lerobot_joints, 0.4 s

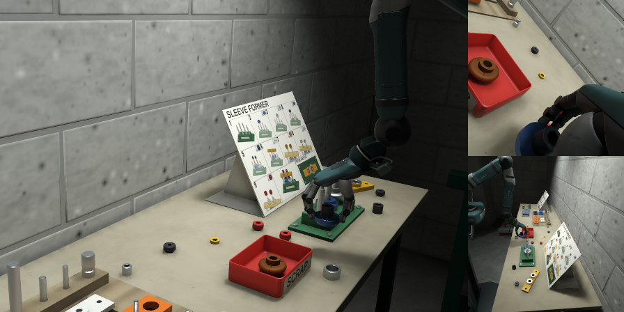R joints -5 49 140 -47 0, 430 51 95, 0 0 -100, 100 10 0, 50, tips 16 14 124, 24 79 125, 6 80 125. Torso joints 843. Base. Camera 268 1162 555, 32 -90 -29, -93 -35 6
{"j1.pos": -5.4, "j2.pos": 49.4, "j3.pos": 140.4, "j4.pos": -46.8, "j5.pos": -0.1, "grip.pos": 52, "thumb_x.pos": 15.8, "thumb_y.pos": 14.2, "thumb_z.pos": 124.2, "index_x.pos": 24.2, "index_y.pos": 78.9, "index_z.pos": 125.3, "middle_x.pos": 5.7, "middle_y.pos": 79.6, "middle_z.pos": 125.3, "t1.pos": 842.7, "forward.pos": 0.0, "left.pos": 0.0, "turn_left.pos": 0.0}

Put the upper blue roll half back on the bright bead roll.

{"j1.pos": 1.5, "j2.pos": 33.3, "j3.pos": 143.5, "j4.pos": -33.9, "j5.pos": -0.1, "grip.pos": 36, "thumb_x.pos": 17.5, "thumb_y.pos": 40.2, "thumb_z.pos": 118.5, "index_x.pos": 22.7, "index_y.pos": 64.8, "index_z.pos": 123.0, "middle_x.pos": 5.6, "middle_y.pos": 65.6, "middle_z.pos": 122.1, "t1.pos": 842.7, "forward.pos": 0.0, "left.pos": 0.0, "turn_left.pos": 0.0}
